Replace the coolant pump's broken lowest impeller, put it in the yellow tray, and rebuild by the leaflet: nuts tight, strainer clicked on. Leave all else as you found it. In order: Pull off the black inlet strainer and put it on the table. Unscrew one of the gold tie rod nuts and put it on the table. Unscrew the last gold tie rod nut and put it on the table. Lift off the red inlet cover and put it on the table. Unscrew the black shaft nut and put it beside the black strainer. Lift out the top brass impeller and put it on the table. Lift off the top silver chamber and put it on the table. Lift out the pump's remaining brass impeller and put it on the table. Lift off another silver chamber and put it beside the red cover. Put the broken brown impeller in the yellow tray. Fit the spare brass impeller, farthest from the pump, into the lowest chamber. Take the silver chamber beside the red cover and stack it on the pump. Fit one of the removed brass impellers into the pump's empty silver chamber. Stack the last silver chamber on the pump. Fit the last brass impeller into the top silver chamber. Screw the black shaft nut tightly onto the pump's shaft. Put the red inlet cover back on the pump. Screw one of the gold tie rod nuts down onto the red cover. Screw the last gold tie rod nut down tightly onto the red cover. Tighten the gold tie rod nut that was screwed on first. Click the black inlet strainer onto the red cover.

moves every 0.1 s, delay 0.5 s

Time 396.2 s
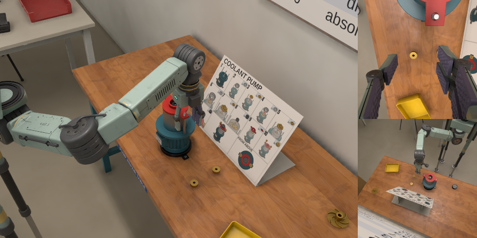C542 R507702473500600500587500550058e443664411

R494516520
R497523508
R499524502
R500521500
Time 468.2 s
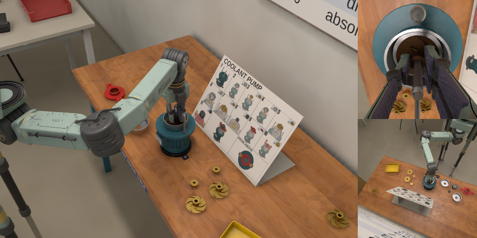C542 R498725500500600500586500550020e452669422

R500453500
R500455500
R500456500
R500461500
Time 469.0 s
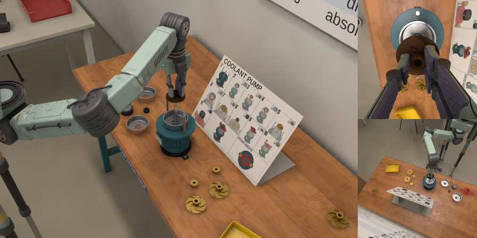C542 R498692500500600500586500550020e449656427

hold
hold
hold
B502499500
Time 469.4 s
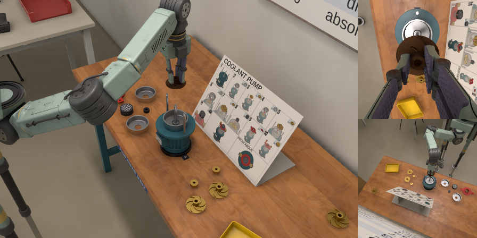C542 R498679500500600500586500550020e447650432

B506495500
R501500500 B513489500
B520483500
B526477500
B532472500
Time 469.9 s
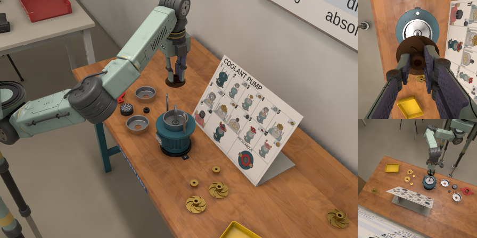C542 R498678500500600500586500551020e447649432

B537468500
B540466500
B543463500
B546460500
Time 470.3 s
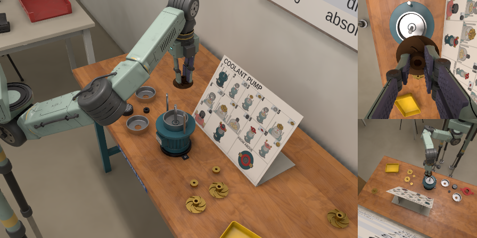C542 R506678498500600500586500550020e453649430

B547459500
B547460500
B547460500
B545462500
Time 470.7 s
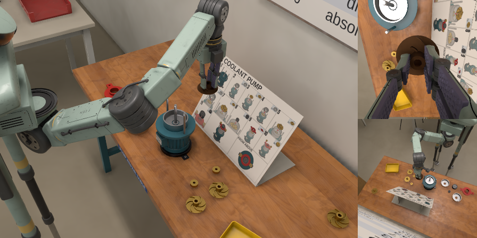C542 R527678491500600500586500550020e473649424

B543463500
B540466500
B536470500
B530475500
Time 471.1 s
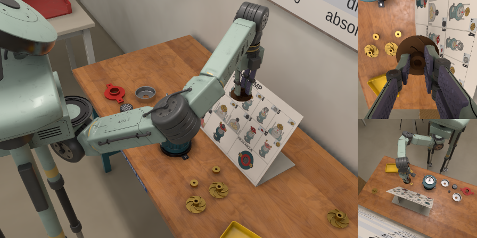C542 R554678482500600500586500550020e500649415

B524479500
B518484500
B511491500
B504496500
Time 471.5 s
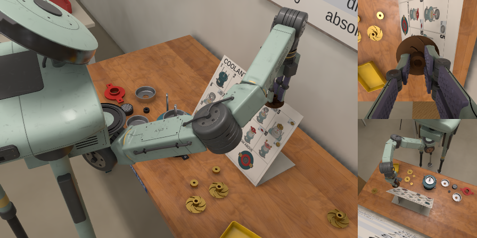C542 R577679474500600500586500550020e524649407

hold
hold
hold
hold
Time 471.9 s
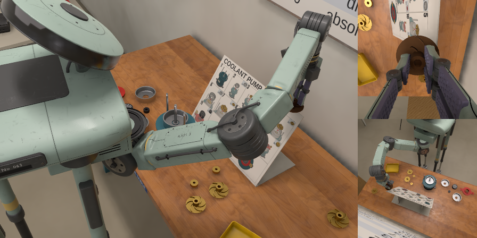C542 R590679470500600500586500550020e538649403

R500491500
R499483498
R493487488
R488499474
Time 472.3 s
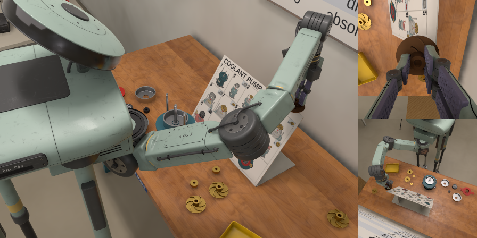C542 R590678470500600500586500550020e539649402

R483509463
R480516459
R479521458
R479523458
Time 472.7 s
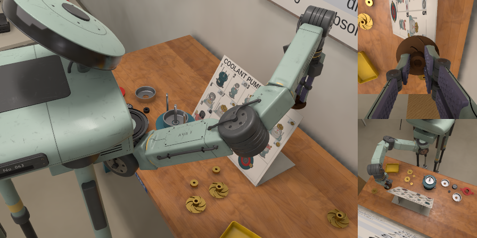C542 R589674469500600500586500551020e538648403

R479525458
R480526458
R480526459
R480527459
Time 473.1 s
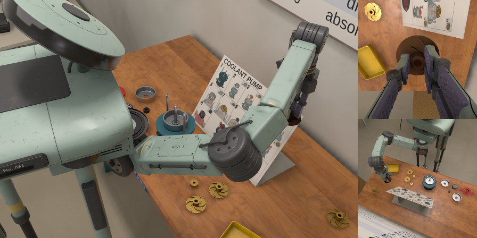C542 R582679453501600500586499550020e532649387

R481528460e468517469
R481528461e460505473
R481528462e460506476
R481529462e463516477
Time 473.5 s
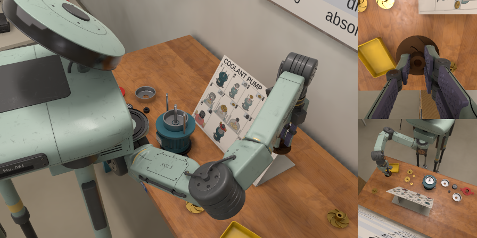C542 R573690434501600500586499550020e521657369

R482531462e465522479
R483532464e462513483
R483534465e460506487
R483534467e463510489
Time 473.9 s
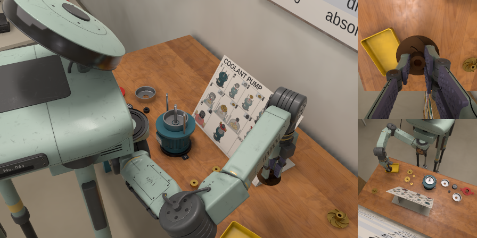C542 R565703417500600500586500550020e506663354

R486533471
R489530478
R493524487
R497516494
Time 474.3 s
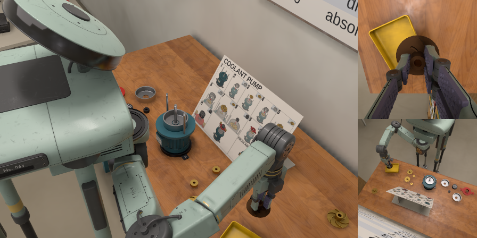C542 R557717400500600500586500550020e489671345

R499508498
hold
hold
hold
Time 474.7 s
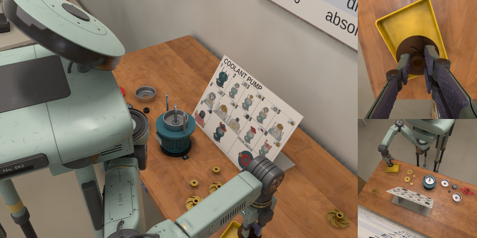C542 R551732389500600500586500550020e476677340

R501510501
R501521501
R500526501
R500526501
R500526501
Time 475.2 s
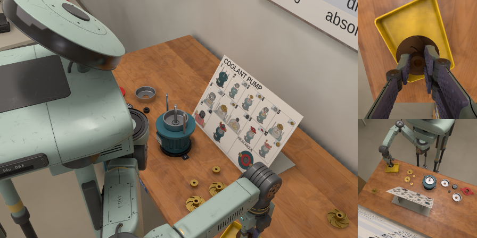C542 R551735388500600500586500550020e474679340

R500525501
R500520500
R500513500
R500506500
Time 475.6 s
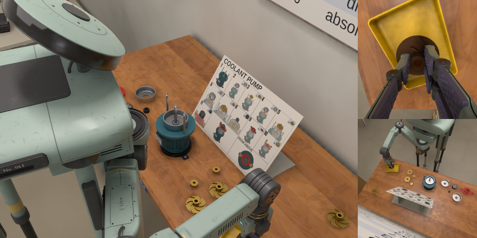C542 R551742388500600500586500551020e475683339

R500501500
R500500500500499500500
hold
hold
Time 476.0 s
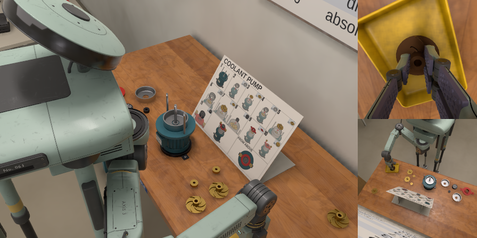C542 R551753389500600500586500551020e476688339

R500501500500500500512
hold
hold
hold
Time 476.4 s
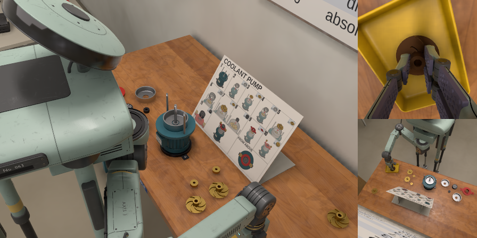C542 R551755389500600500586500551020e476689339

hold
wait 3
R500498500
R500488500
R501477500
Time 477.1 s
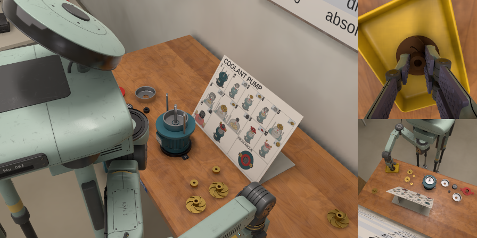C542 R551755389500600500586500551024e476689339

R506473502
R515474505500500500508
R530478511
R542482516
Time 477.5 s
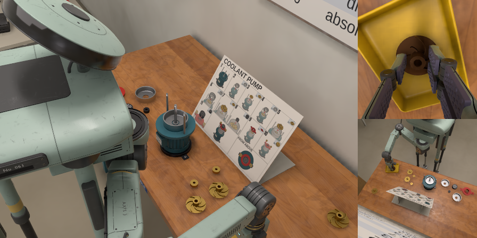C542 R551755389500600500586500551032e476689339

R547486518
R548489519
R549492519
R551493519
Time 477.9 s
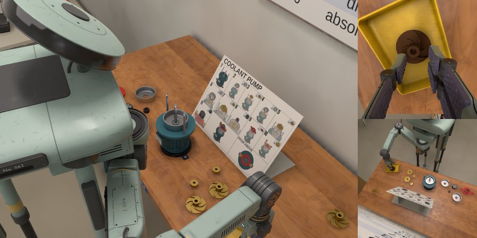C542 R554744390500600500586500551032e478683340

R550495518
R550496518
R550497519
R551499519
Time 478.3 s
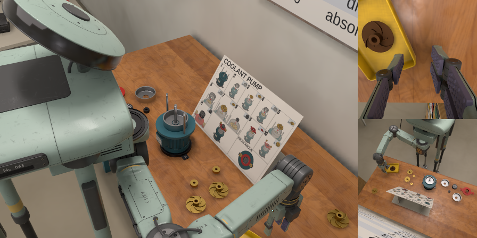C542 R574737397499600500586500551040e500679346

R551502518
R549504518
R544507516
R538510514
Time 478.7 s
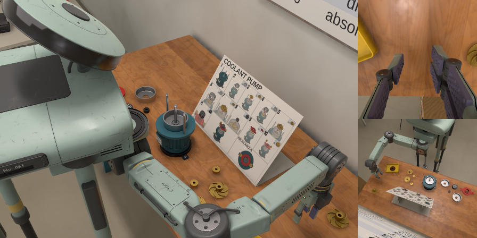C542 R596734406499600500586501551040e520678359

R526512509
R515512504
R506508500
hold
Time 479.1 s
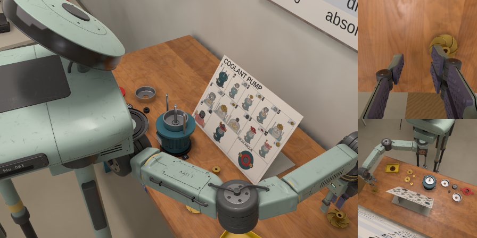C542 R618734415499600500586501551040e537679376

hold
hold
R501512499500501500491
R501524498
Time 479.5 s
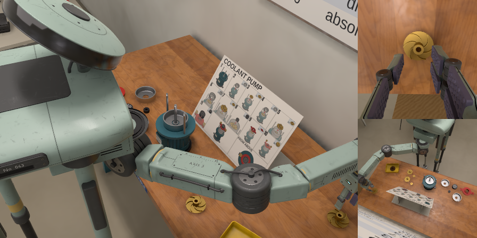C542 R630739419499600500586501551040e545683389

R501530498
R500528498
R500523499
R500518500
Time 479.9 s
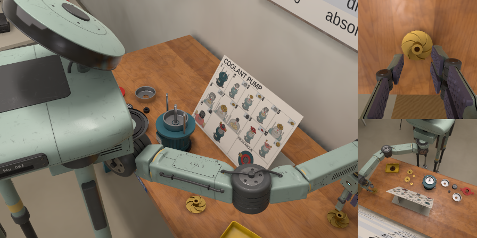C542 R630739419500600500586500551040e545683389

R500509500
hold
R500500500
R500500500500500500481
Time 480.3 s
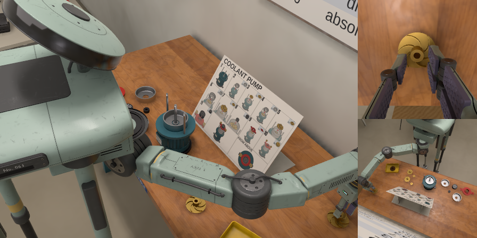C542 R631751418500600500586500550031e546688389

hold
hold
R500500500
hold
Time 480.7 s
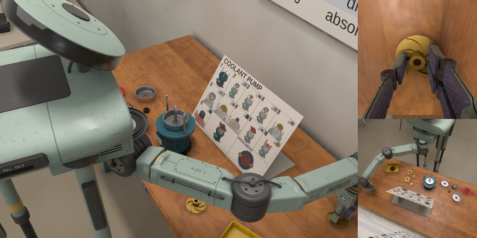C542 R631755418500600500586500550031e546691388

hold
hold
hold
hold
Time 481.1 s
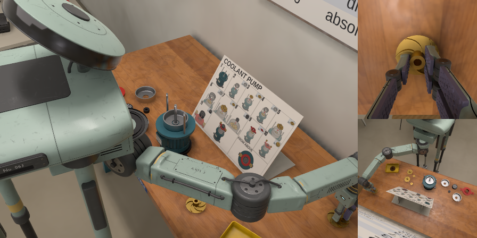C542 R631755418500600500586500550021e546691389

hold
R500487500
R500473500
R500464500
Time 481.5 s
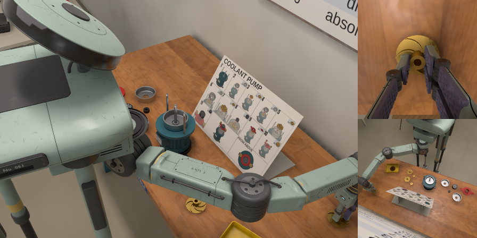C542 R631755418500600500586500550020e546691389

R500464500
R500470500
R500481500
R501491500
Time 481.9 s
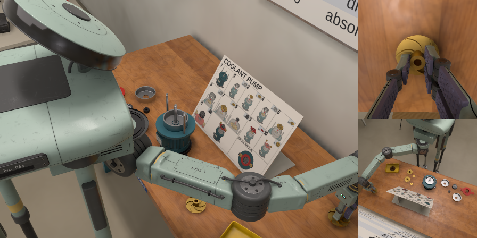C542 R631752419500600500586500550020e546690388

hold
hold
hold
B496503500
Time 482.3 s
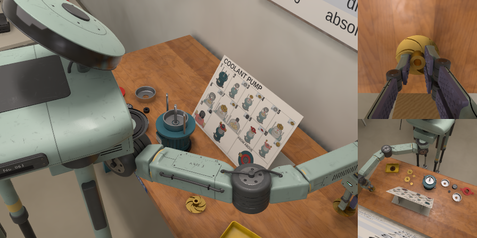C542 R631738418500600500586500550020e545683389

B490509500
B483515500
B476520500
B471525500
R499499500 B465530500
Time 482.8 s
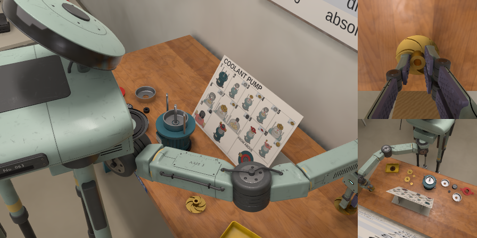C542 R631737418500600500586500550020e545682390

B460533501
B456537501
B455538500
B454539500
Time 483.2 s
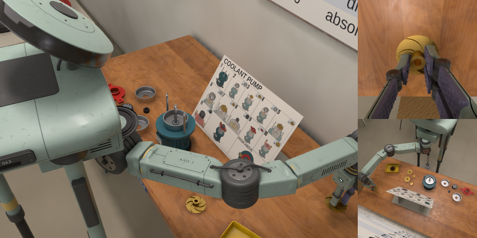C542 R623737421500600500586500551020e537682393

B453540500
B452541500
B454540501
B456538501
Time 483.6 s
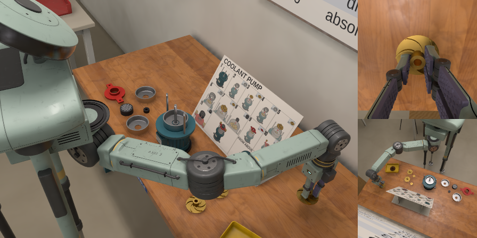C542 R601737429500600500586500551020e515682400

B459535500
B463531500
B467528500
B473523500
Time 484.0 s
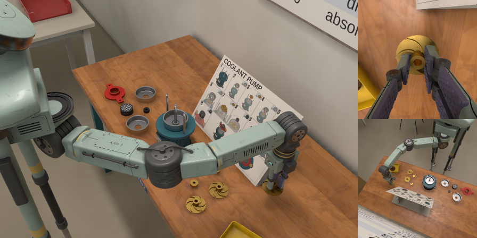C542 R574737437500600500586500551020e489682408

B479518500
B486512500
B493506500
hold
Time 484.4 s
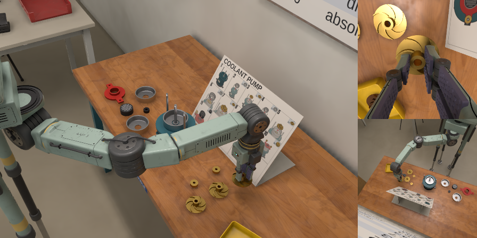C542 R551737445500600500586500551020e466682416

hold
hold
hold
hold
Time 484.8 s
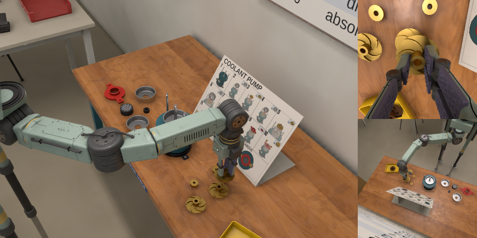C542 R539736449500600500586500551020e454682419

R500485500
R499470501
R495458507
R489454513
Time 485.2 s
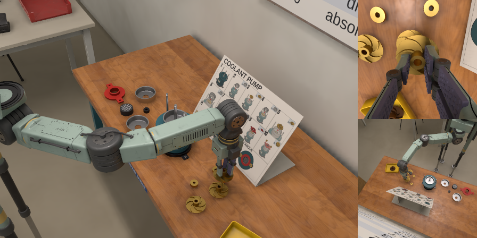C542 R539737449500600500586500551020e453682420

R484453521
R480456526
R476463530
R474467533
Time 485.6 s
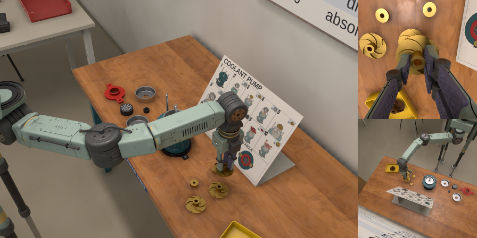C542 R538728449500600500586500551020e453678421

R472471535
R470475538
R470479540
R469483541
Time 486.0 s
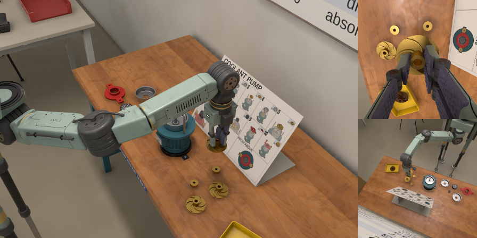C542 R530708459500600500586500551020e451668421

R467488542
R468494541
R472503536
R477511530
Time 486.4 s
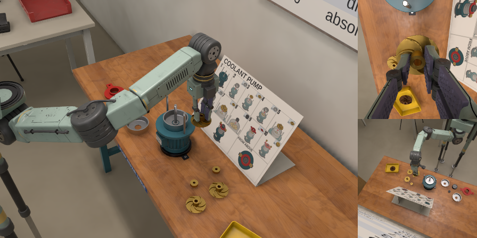C542 R517696475500600500586500551020e448660422

R486515519
R494514509
R498508502
hold
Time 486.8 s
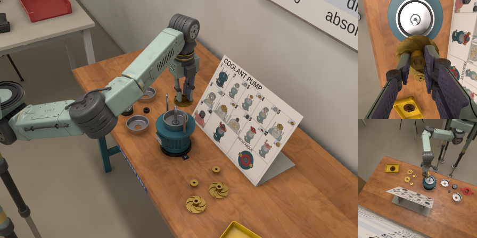C542 R503692493501600499586500551020e448656426

R500500500
hold
hold
hold
